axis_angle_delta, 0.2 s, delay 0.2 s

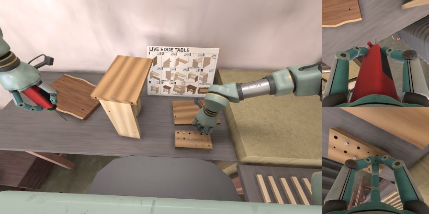R 414 -184 944, 0 0 -100, -5 -100 0, 3, tips 0 -10 146, 8 5 147, -8 5 146. L 387 428 1160, 0 -1 -100, -1 -100 1, 39, tips 0 25 145, 21 -17 146, -30 -11 146. Base. Head 2 53. Camera 100 5 1525, 60 2 -80, 4 -100 0

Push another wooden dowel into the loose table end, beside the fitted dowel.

right position: 6.0 6.8 0.1; rotation: -0.01 0.01 -1.00 15.4; gripper: 0.0; thumb: 0.0 0.6 -0.3; index: -0.8 -0.4 -0.4; middle: 0.8 -0.4 -0.4
left position: 0.0 0.0 0.1; gripper: 2.5; thumb: -0.1 -3.2 -1.9; index: -4.1 2.3 -3.3; middle: 4.5 2.2 -3.2
base: 0.0 0.0 0.0
